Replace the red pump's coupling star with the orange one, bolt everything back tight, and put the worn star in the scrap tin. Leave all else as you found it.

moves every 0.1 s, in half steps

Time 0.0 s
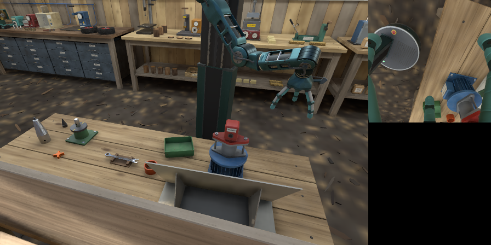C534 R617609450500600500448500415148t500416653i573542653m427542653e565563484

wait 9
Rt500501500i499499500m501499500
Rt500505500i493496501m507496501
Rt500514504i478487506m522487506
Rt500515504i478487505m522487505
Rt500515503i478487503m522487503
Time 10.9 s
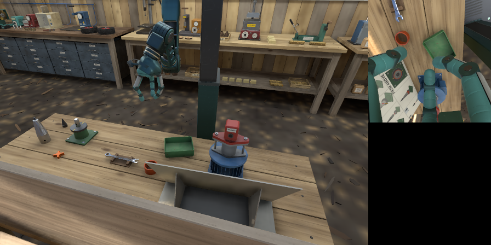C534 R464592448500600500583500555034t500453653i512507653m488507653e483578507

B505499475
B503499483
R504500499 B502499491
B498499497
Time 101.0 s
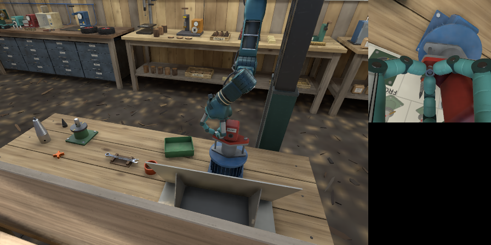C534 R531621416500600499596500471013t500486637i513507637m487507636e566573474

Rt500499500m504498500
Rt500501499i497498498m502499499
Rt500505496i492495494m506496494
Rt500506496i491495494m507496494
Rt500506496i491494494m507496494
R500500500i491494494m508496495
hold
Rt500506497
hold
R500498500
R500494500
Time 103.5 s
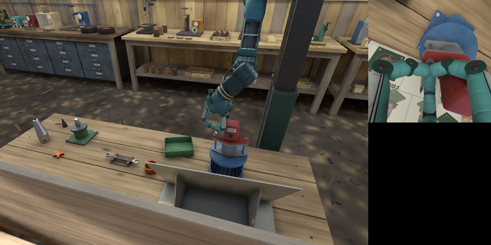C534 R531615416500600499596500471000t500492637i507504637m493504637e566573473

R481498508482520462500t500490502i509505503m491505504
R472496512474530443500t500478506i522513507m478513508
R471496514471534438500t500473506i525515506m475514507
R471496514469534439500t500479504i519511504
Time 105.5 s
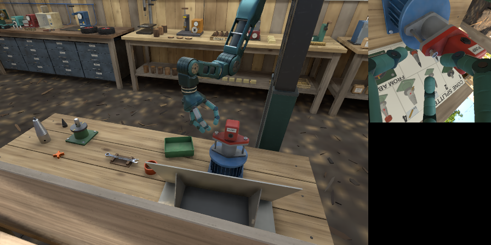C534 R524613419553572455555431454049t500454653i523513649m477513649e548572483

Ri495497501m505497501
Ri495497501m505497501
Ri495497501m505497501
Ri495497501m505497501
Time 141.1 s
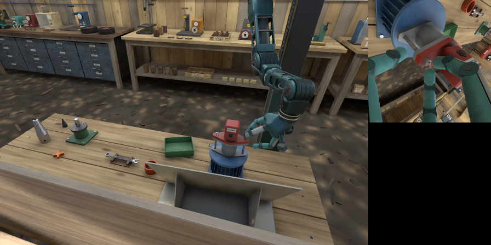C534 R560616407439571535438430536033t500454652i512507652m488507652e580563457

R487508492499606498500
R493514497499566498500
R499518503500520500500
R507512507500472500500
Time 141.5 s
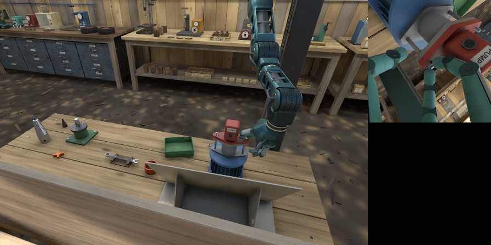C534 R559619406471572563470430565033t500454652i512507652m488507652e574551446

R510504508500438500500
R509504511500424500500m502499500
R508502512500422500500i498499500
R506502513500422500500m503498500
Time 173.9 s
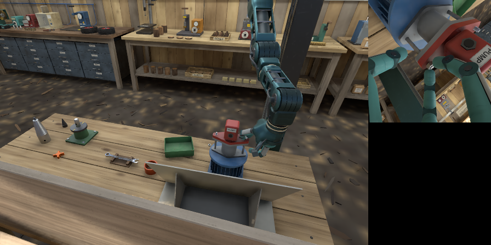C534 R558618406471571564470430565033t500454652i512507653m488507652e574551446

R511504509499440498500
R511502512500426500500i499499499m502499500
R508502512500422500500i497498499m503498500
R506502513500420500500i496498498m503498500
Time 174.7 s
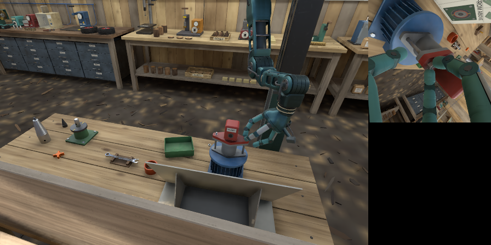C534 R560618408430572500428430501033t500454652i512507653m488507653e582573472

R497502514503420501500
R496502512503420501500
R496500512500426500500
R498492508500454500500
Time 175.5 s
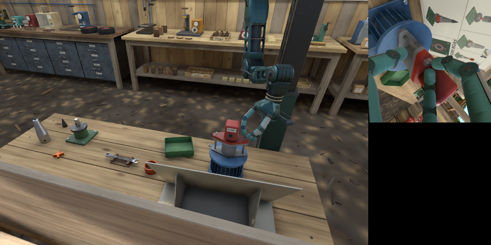C534 R560616410441572463439431462032t500454652i512507652m489507652e579580488

hold
R501500502500506500500
R501500494500546500500
R503500486500590500500
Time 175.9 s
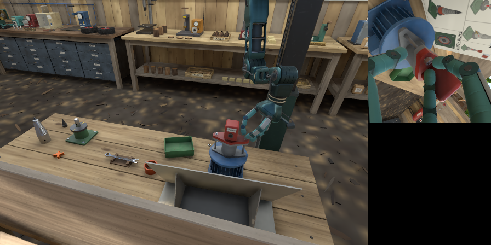C534 R560616410434572478432430477033t500454652i512507652m488507652e580578485

R504500481500610500500
R501500480500616500500
R496500483500616500500
R491500487499614498500
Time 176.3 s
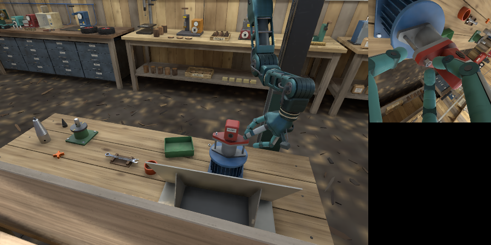C534 R560616407436571529435430530033t500454652i512507652m488507652e581567462

R489502491499614498500
R488506493499608498500
R493512497499568498500
R498516501499518498500
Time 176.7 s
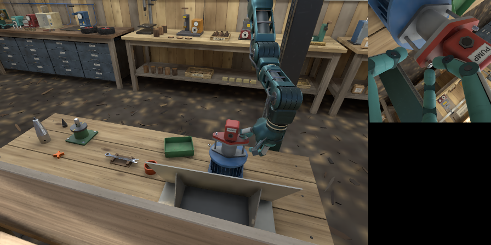C534 R558617406472572564471430566033t500454652i512507652m488507652e574552446

R506512506500470500500
R511506509500438500500
R511502512500424500500m502499500
R508502512500422500500i498499500m503498500
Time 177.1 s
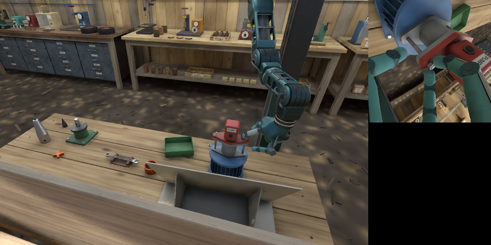C534 R560618407448572545446431548035t500454652i514508653m487507653e578560453

R506502513500422500500i497498499m504498499
R504502514501422502500i495497498m504498499
R502502513501422502500i494497497m504498498
R502502513501422502500i493496497
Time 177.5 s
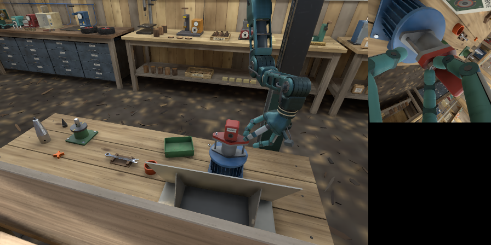C534 R560618408431572510429431511033t500454652i513507653m488507653e581571468

R500502514503422501500i493496496m504498497
R497502514503420501500i493496496
R496502512502420499500
R496500512500428500500
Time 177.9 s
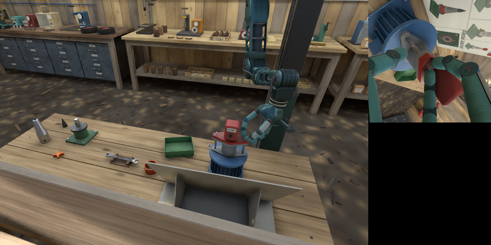C534 R560618409437572471434431471033t500454652i512507652m488507652e580578483

R498492508501454502500
R501484504501490502500
R504490495503544501500i503502502m498501502
R504496485500590500500i506504503m497502502
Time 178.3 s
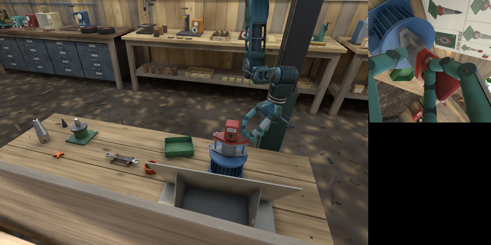C534 R560616410437572472434431471027t500454652i508504650m491505651e580578485

R504498481500610500500i505503503
R502500482500614500500
R496500483500616500500
R491500487499616498500
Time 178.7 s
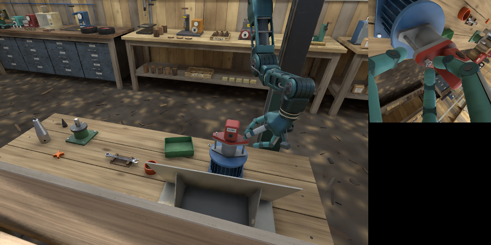C534 R560616407440571535439430536033t500454652i513507653m488507652e581566462

R489502491499614498500
R488506493499606498500
R493512497499566498500
R498516501500520500500
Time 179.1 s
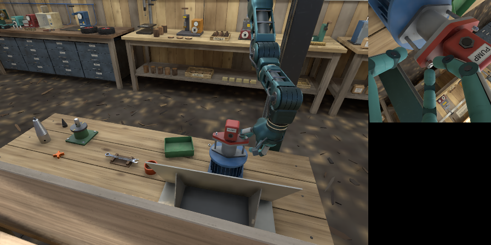C534 R558618406472572563470430565034t500454652i513507653m488507652e574552446

R506512506500472500500
R510504508500438500500i499500499
R511502512500424500500m503499499
R509502513500422500500i497498498m504498499
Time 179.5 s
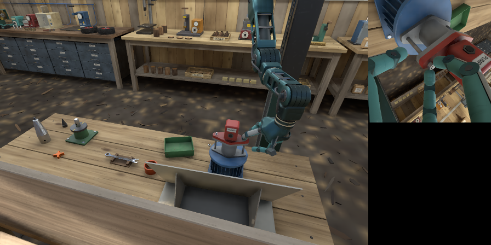C534 R560618407448572546446431548034t500454652i513508653m487507653e578559453

R506502513500422500500i496498498m504498499
R504502514500420500500i495497497m504498499
R502502513501422502500i494496497
R502502513501422502500i493496497
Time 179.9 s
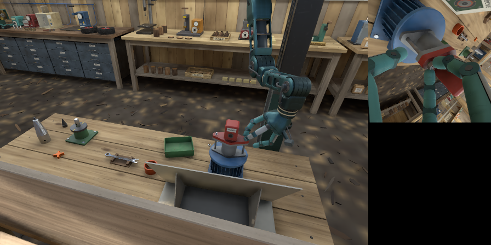C534 R560618408432572515430431516033t500454652i513507652m488507653e582571468

R499502513503422501500
R497502514503422501500
R494502513502422499500
R494502513500426500500
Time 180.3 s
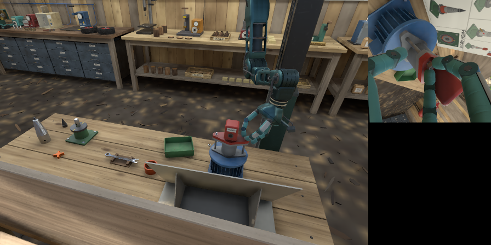C534 R560618409437572471434431471033t500454652i511507652m488507653e580578483

R497494509501454502500
R498486504
R500488500503496501500i502501501m499501500
Ri506504503
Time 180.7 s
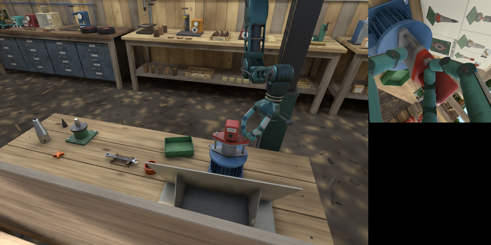C534 R560616410441572463439431462029t500454652i509505651m490506652e579580488

R501500502500500500500i505503502
hold
R501500502500508500500
R503500493500548500500
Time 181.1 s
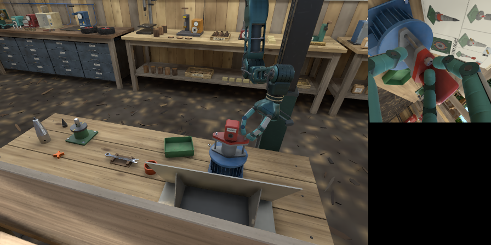C534 R560616410439572467437431466033t500454652i513507652m488507653e580579488

R504500485500590500500
R503500479500610500500
R501500480500614500500
R496498483500616500500
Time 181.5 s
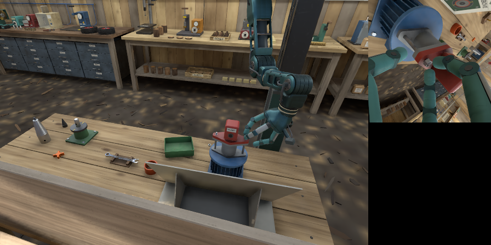C534 R560616407434571522432430522033t500454652i513507652m488507653e582570468

R492500488499616498500
R489502491499614498500
R488506493499606498500
R492512496500566500500
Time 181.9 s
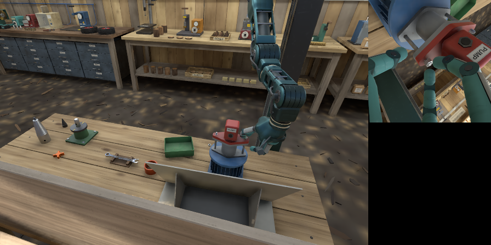C534 R558616406469572563468430564033t500454652i513507652m488507653e575554448

R498516501500520500500
R506510506497472499500
R510504508497438499500i499500500
R511502512500424500500m503498499
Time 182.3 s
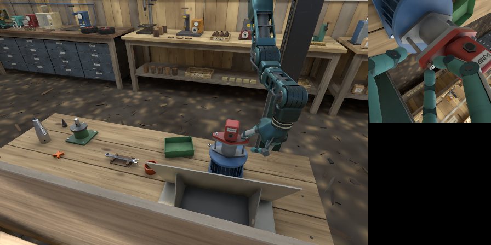C534 R559618407455572552453431555035t500454652i513508653m487508653e577557450

R508502512501422502500i497498500m504498498
R506502513501420502500i496498499m505497498
R506502513502422499500i494497498
R503502512502422499500i494496497
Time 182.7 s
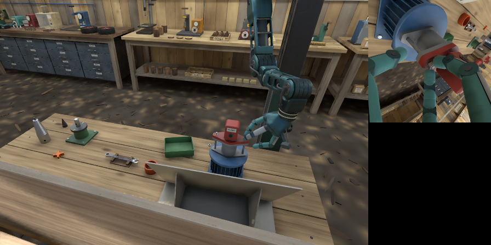C534 R560618408434572520431431521033t500454652i513508653m488507652e581568464

R502502513501422502500i493496496
R500502514501422502500
R497504514503422501500
R496504512503422501500
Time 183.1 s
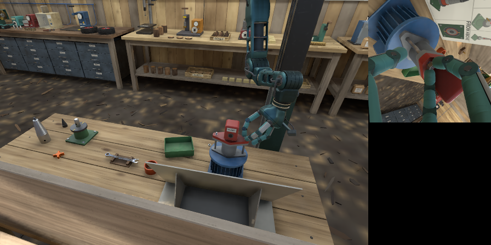C534 R560618409433572481431431480033t500454652i512507653m488507653e581577480

R496500512500428500500
R497492509500454500500i501500500m499500500
R499486503501490502500
R503490493503544501500
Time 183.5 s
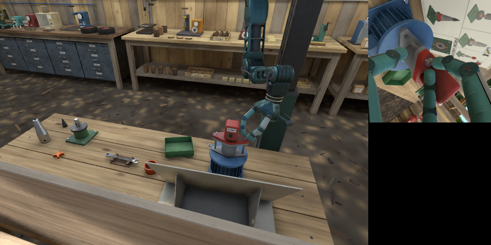C534 R560616410439572467437430466033t500454652i512507652m488507652e579580488

R506496484502590499500
R506498479500610500500
R501500480500614500500
R494500484500614500500
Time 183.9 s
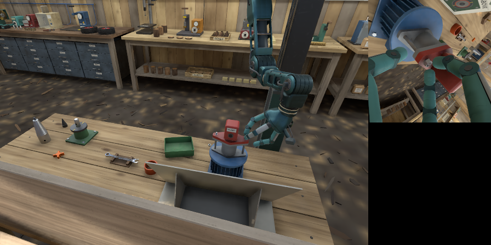C534 R560616407434572522432430522034t500454652i512507652m487507653e582570467

R491500489500616500500
R489502491499616498500
R490506492499606498500m501500500
R493512497499566498500
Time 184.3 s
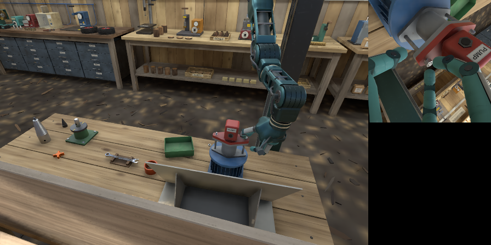C534 R559616406465572560464430562034t500454652i512507652m487507653e575554448

R498516501500520500500
R506510506500472500500
R510504508498438501500i499500500
R511504512498424501500m502499499
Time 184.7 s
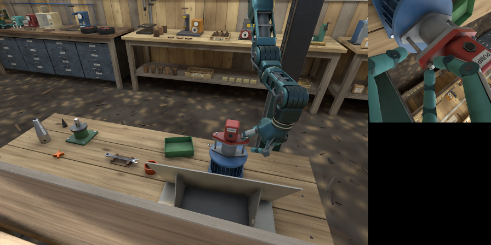C534 R559618406459572556457431558035t500454652i513508653m487508653e577556450

R506502513500422500500i498499500m503498499
R504502514502420499500i496498499m504498498
R504502514503422501500i495497498m504498498
R503502512501422502500i494497497
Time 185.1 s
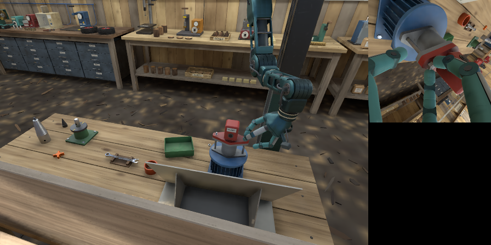C534 R560618408434572520431431521034t500454652i513508653m488507652e581568464

R502502513500422500500i493496496
R500502514502422499500i493496496
R499502513503422501500
R497502514501422502500
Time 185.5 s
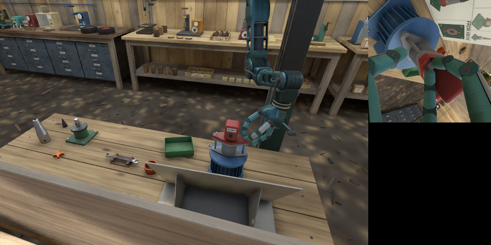C534 R560618409433572481431431481033t500454652i512507652m487507652e581576479

R496500512501426502500
R497492509501452502500
R499486506
R501490502i503502502m499501501
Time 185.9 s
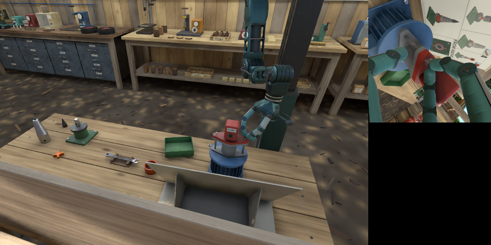C534 R560616410441572463439430462027t500454652i507504650m490506651e579580488

Ri508504504
R500498500i506503503
Ri502501500
Ri499499499
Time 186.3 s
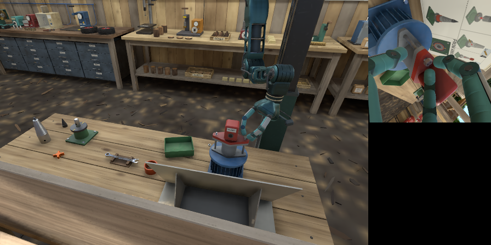C534 R560616410441572463439430462034t500454652i513508653m488507653e579580488

hold
R502500496500526500500
R504502488500570500500
R504500481500602500500
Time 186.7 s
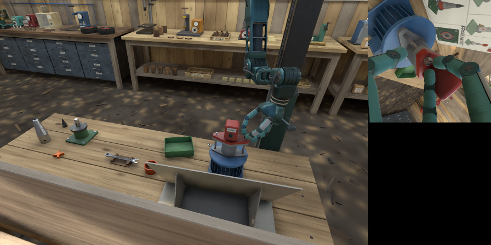C534 R560616410434572478432430478033t500454652i513507652m488507653e581577482

R503500479500614500500
R498500482499616498500
R493500486499614498500
R491500489499614498500
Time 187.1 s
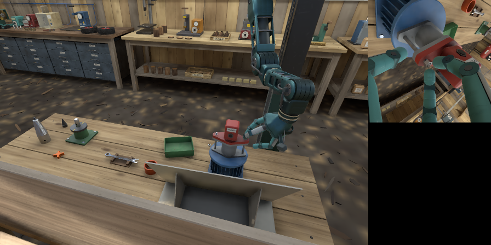C534 R559616407440571535438430536033t500454652i513507652m488507653e580564459

R487504492499614498500
R489510495499588498500
R496514498500544500500
R505512504500494500500
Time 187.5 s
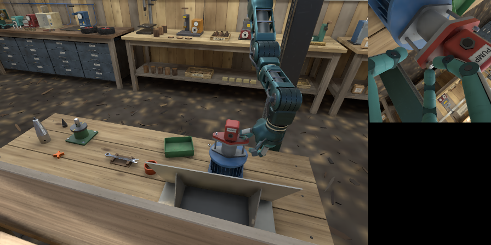C534 R558618406471572564470430565034t500454652i513507652m487508653e574551446

R510506508497454499500
R509504511500430500500m502499499
R508504512500422500500i499499500m503498498
R508502512500420500500i498499500m505497498
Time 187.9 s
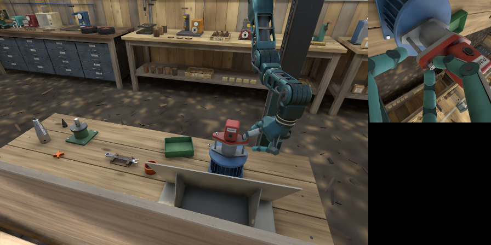C534 R560618407445572542442431544034t500454652i513508653m487507652e579561455

R506502513501422502500i497498499
R502502513501422502500i495497498m505497498
R502502513502422499500i494497497
R499502513502422499500i493496496
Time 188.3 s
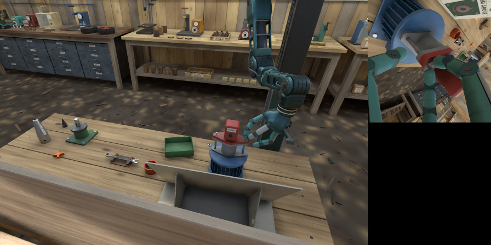C534 R560618408432572510429431511033t500454652i513508653m488507652e582572470

R498502511501422502500
R496502512501420502500
R496502512501422502500
R495498511500440500500
